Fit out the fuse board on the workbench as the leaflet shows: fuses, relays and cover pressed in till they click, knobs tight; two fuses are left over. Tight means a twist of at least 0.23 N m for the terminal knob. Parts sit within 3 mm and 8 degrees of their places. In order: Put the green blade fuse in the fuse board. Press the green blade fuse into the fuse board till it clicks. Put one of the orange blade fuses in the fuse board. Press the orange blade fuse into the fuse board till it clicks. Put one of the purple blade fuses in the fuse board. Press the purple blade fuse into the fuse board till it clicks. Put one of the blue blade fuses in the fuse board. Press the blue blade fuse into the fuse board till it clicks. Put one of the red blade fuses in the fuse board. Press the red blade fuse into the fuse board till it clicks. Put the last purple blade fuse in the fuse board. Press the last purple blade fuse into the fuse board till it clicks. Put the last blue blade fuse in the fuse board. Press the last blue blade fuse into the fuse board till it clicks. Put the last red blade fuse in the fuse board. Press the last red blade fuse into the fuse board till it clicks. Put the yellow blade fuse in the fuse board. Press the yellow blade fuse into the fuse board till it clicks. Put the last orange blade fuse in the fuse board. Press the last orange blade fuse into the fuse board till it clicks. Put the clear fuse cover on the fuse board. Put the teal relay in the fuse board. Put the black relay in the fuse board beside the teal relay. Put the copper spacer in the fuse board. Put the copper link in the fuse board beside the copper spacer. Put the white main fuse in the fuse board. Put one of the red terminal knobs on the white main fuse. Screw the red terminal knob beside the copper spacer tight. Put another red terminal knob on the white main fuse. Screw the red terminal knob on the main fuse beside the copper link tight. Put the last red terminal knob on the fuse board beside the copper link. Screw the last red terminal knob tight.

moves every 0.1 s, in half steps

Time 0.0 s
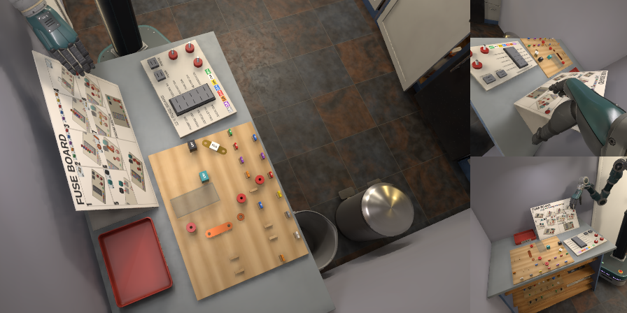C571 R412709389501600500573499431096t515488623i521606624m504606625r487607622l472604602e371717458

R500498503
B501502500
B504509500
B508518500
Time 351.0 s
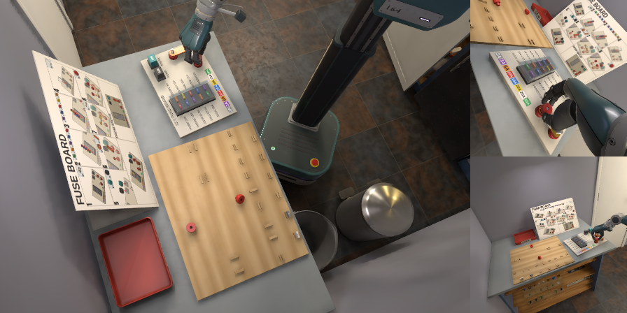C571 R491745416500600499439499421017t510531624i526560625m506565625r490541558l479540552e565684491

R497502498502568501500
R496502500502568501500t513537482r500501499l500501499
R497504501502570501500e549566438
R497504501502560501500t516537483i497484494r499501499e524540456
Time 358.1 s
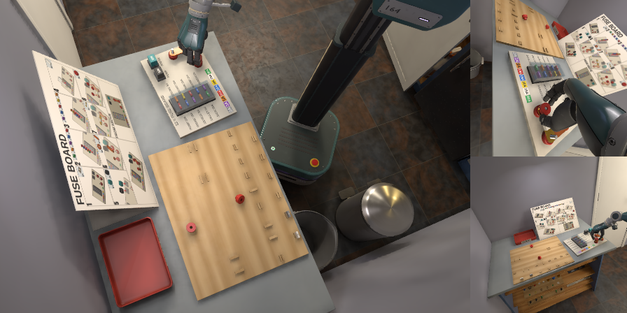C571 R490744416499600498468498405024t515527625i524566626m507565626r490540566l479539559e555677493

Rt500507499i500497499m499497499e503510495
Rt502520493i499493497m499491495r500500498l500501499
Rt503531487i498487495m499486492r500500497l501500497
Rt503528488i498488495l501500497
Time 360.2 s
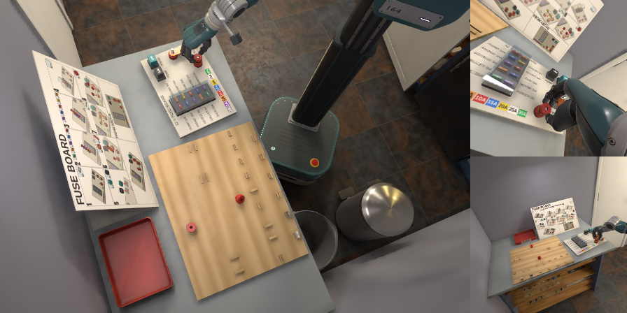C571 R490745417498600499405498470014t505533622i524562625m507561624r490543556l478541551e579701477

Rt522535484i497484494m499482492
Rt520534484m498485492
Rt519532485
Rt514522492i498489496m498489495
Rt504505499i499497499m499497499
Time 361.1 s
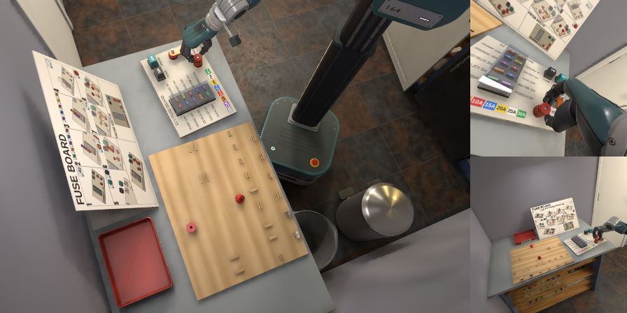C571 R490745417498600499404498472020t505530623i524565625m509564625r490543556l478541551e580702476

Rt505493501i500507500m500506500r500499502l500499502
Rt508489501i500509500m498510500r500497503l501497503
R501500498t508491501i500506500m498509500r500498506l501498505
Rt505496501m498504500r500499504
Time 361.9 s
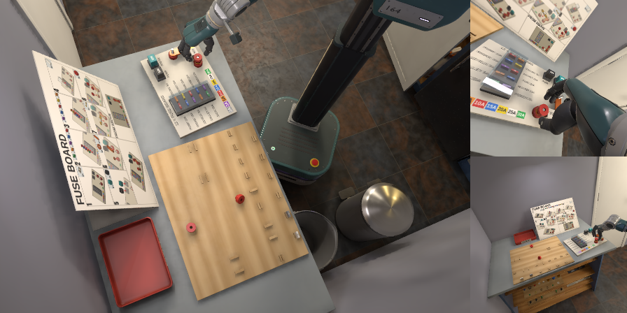C571 R491741416499600499404499471039t515520624i524573625m506574625r490540563l478539558e576699480

R513452461500486500500r500500502l501500502e473498499
R523464430500482500500r500500502
R530482405500480500500
R533494392500480500500r500500501l500500501
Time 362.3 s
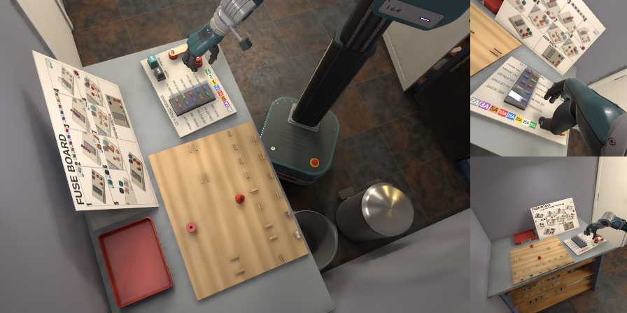C571 R496735401499600499409498458039t515520624i524573625m506574625r490540566l479539559e570701477

R533496392500478500500
R534498393500478500500
R535498392500478500500
R535498392500478500500
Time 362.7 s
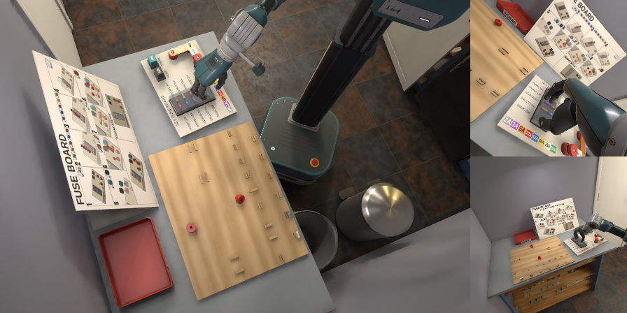C571 R502735378499600499417499444039t515520624i524573625m506574625r490540566l479539560e560708465

R535498392500478500500
R534498393499478502500
R534498393497478501500
R536498394498478499500e460516420
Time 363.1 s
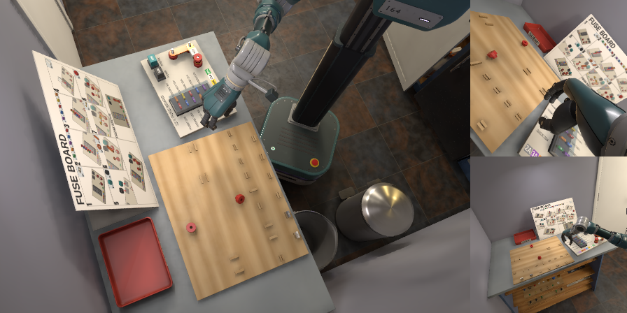C571 R510735355499600499427498432039t515520624i524573625m506574625r490540566l479539560e552713449

R536498394500478500500
R534498393500478500500
R536498394498478499500
R538496395498478499500
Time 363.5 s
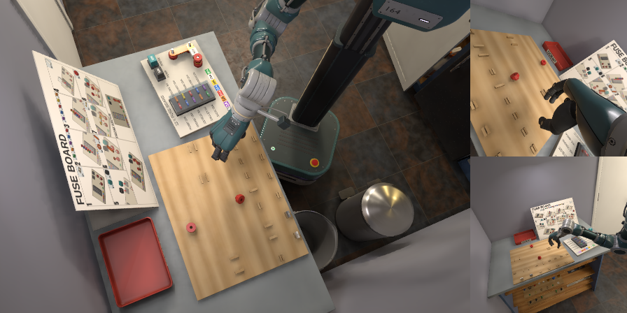C571 R517735332499600500439499421039t515520624i524573625m506574625r490540566l479539560e545716430

R538496395497478501500
R535498396497478501500
R534504402498478499500
R531516416500480500500
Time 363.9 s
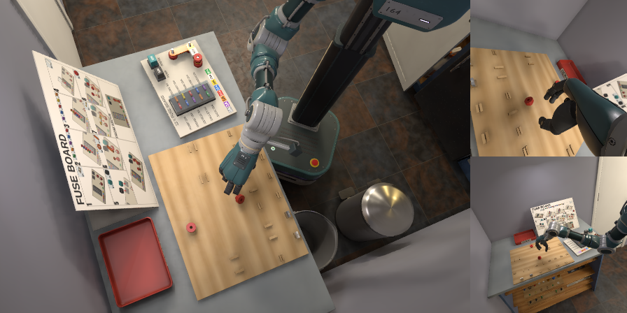C571 R523736310500600499452499412039t515520624i524573625m506574625r490540566l479539560e544715412

R523532438499484502500
R515544465497488501500
R507548488498490499500
R503540502498494499500
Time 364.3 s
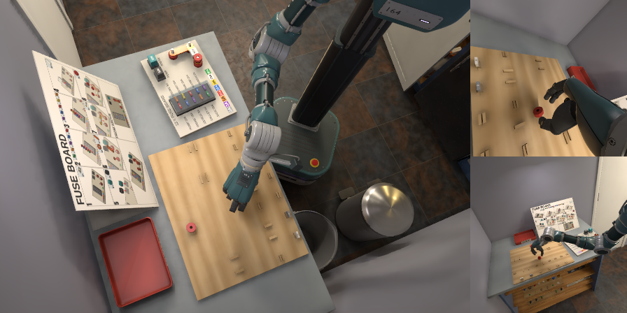C571 R526745303500600499460499408039t515520624i524573625m506574625r490540566l479539560e545714406

R503528504
hold
hold
R502498501
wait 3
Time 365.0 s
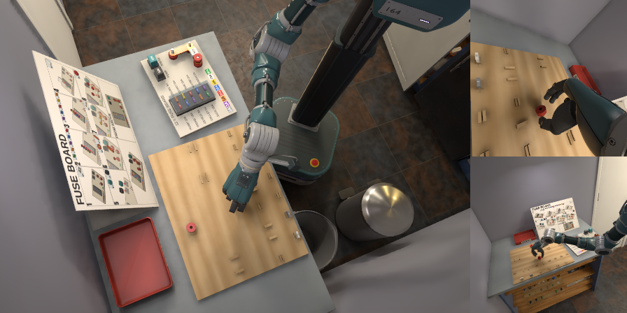C571 R526748304500600499460498408039t515520624i524573625m506574625r490540566l479539560e545715407

hold
R503498504
hold
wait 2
R501512503500498500500
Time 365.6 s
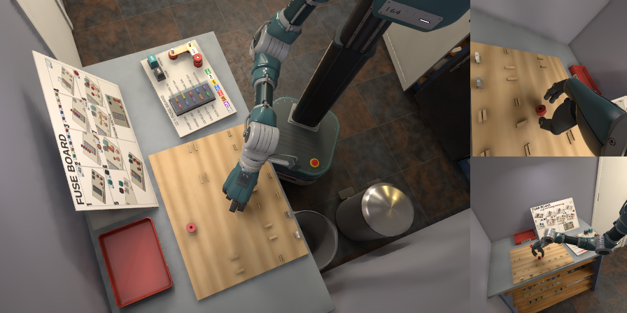C571 R526748304500600498460498408039t515520624i524573625m506574625r490540566l479539560e545715407

R501524503
R501526503
R501520503
R501510503
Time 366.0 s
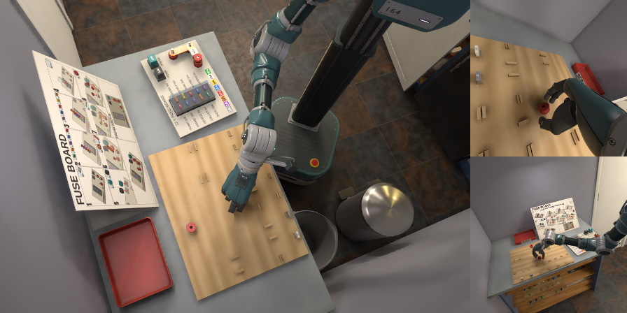C571 R525753304500600499461499408039t515520624i524573625m506574625r490540566l479539560e546715408

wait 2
Rt500502500i500498500m500498500
Rt500504500i500496500m500496500
Ri500496500m500496500
Rt500504500i500496500m500496500
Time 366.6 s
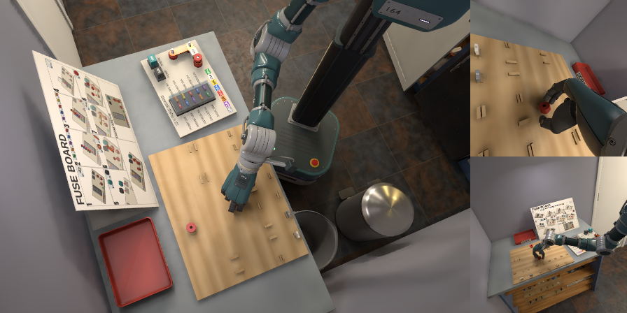C571 R525753304500600499461499408032t515523624i524570625m506570625r490540566l479539560e546715409

Rt500503500i500496500m500496500
Rt500503500i500496500m500496500
Rt500503500i500496500m500496500
Rt500503500i499498500m500496500
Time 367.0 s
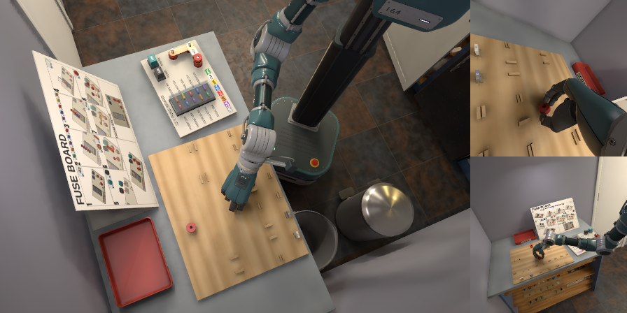C571 R525753304500600498461498408024t515527624i524565625m506565625r490540566l479539560e546715409

Rt500504500i499501500m500496500
Rt500501500i500499500m500501500
Rt500505499i500496499m500498499r500500499l500501499
Rt501510497i499493498m500495498r500500497l501500497
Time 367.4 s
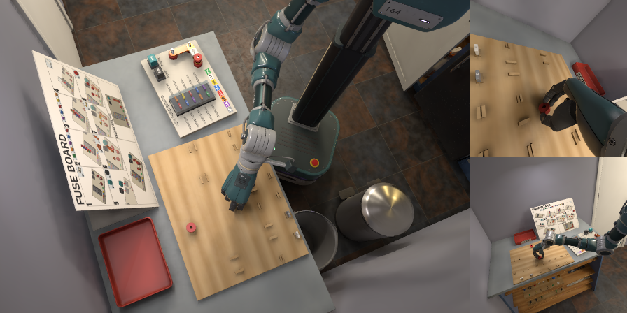C571 R525753304500600498461498408022t515528624i524565625m506564625r490540566l479539560e546715409

Rt501511497l501500497
R502486501499498502500t500511497i499496499m500493497r500500497l501500497
R502468501499496502500t500510498r500500497l501500497
R503446504500486500500t500507498i500498500m499494498r500500497
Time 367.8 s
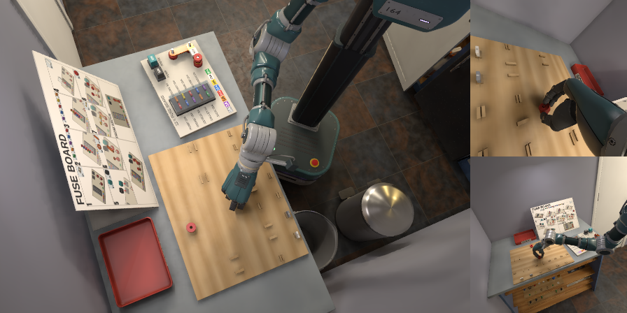C571 R525750304499600498462498408018t515530624i523562624m507564625r490540562l479539556e545715409

R500432512500476500500r500500497l500500498
R491432536500468500500t500508498r500501497l500500498
R482442561503462499500t500509498i499496499m500494498l500501498
R475466582503460499500t500510498m500493498r500501498
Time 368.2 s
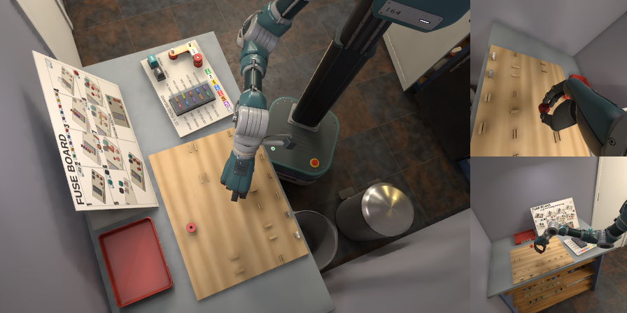C571 R523737311499600498483498402017t516531624i524562625m506563625r490540558l479539553e534710414

R471486594501460498500t500510497i499495498m500493497l500501499
R469500600501460498500t500512497i499494499m500491497r499501498l500501499
R469502600501460498500
R470502598501462498500t499512497r500501499l500501499
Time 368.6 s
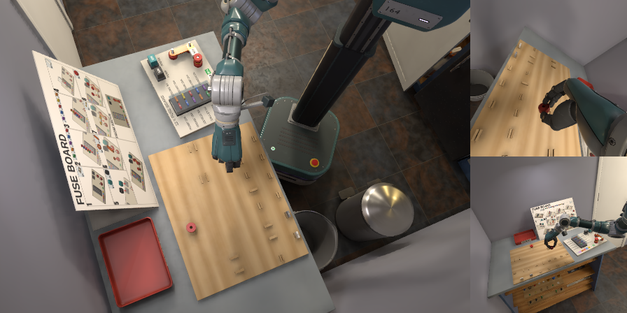C571 R516735331500600498512498401016t515531624i523562625m506563625r490541556l479541552e523702434

R469502597500462500500
R469502597500460500500e483454575
R469502600501460498500r499501499e492460567
R469500600501462498500e496462560
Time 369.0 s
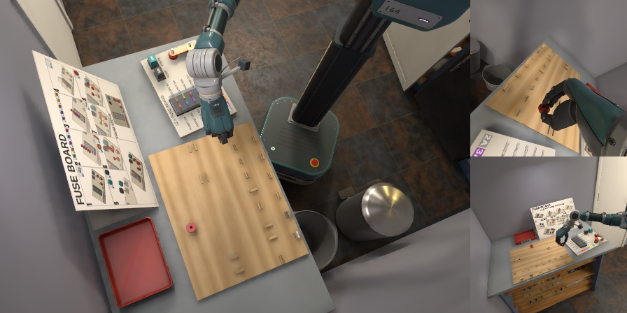C571 R509735351500600498539498408016t514531624i523561626m506563626r490542556l478541551e520692451

R469500597501462498500e499466552
R469502597503460499500e502470545
R468502599503460499500
R468502599503462499500
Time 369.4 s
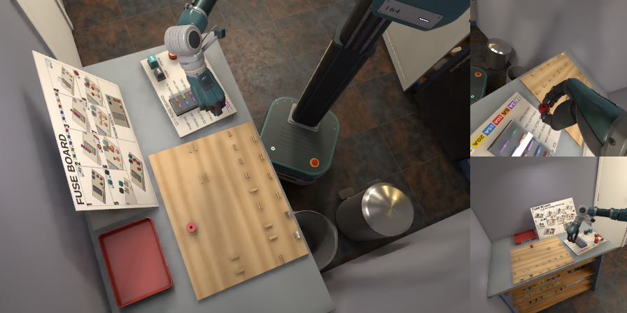C571 R502734371500600498563498423016t514531624i523561626m506563626r489542556l478542551e520685461

R469502600501462498500
R469502600501460498500
R468500599503460499500
R469500597503462499500
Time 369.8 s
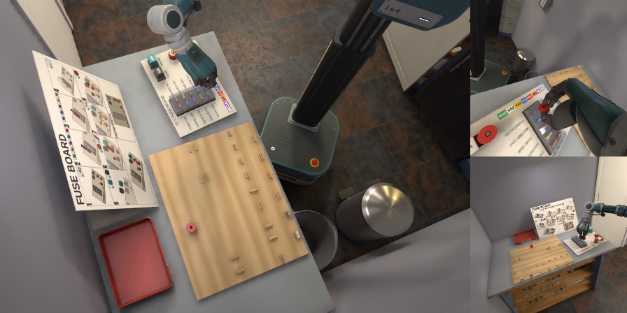C571 R495734392501600497583498444016t514531624i523561626m506563626r489542556l478542551e521680468

R469502597503462499500
R469502600502462501500
R469502600502462501500
R472502595503464499500
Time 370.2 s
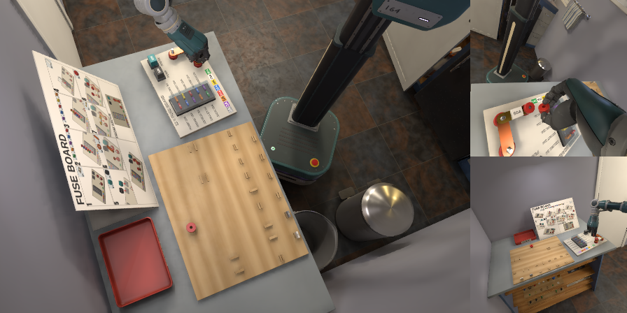C571 R488734412501600497595498469016t514531624i523561626m506563626r489542556l478542551e521675472

R473502586503466499500
R478504572503470499500
R483510559503476499500
R490516538504486500500
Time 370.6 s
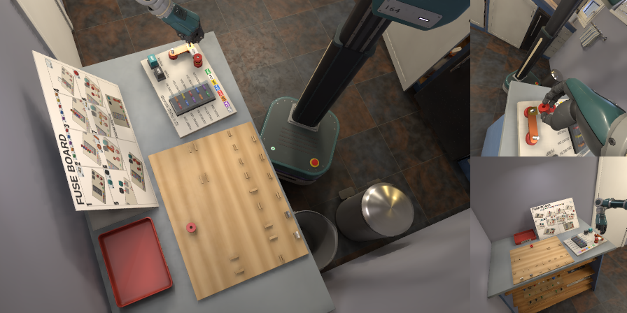C571 R482735427502600498600498490016t514531624i523561626m506563626r489542556l478542551e520671474

R496518519503494502500t500507498i500497499m500493497r500501500
R501512507502498501500
hold
R503500499
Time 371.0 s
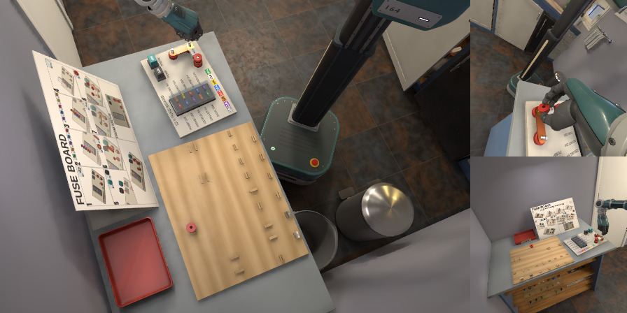C571 R482738430501600499600498493017t514530624i524561625m506562625r490543556l478542551e520671474

hold
hold
hold
R502500497
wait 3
R507502492
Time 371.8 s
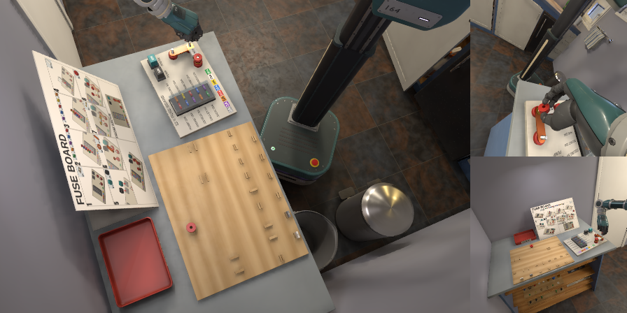C571 R482738430501600499600499493017t514530624i524561625m506562625r490543556l478542551e520671473

R511506485
hold
R505502496
hold
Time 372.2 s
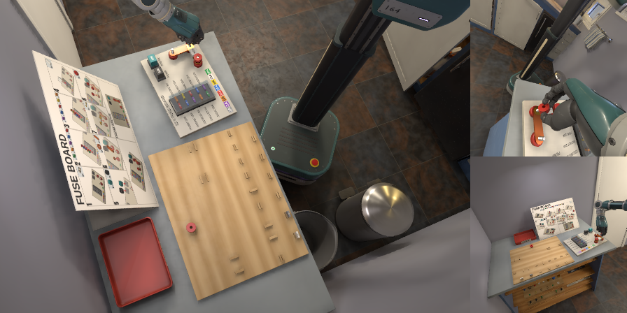C571 R483739428501600499600499493017t514530624i524561625m506562625r490543556l478542551e520672473

hold
R503498499
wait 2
R504498500t501508498
R503498502503504499500
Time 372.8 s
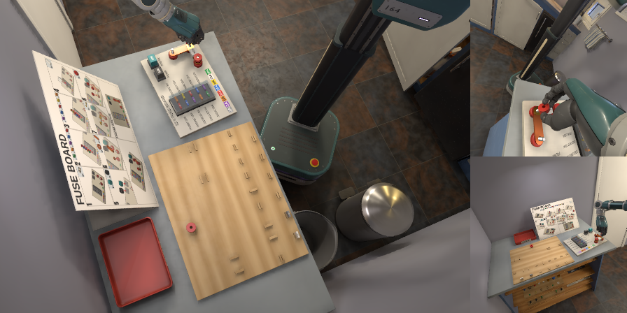C571 R483739428501600499600499493017t514530624i524561625m506562625r490543556l478542551e520672473

R503500502503512499500
R503504499500522500500
R503506499500532500500
R503504499502534501500
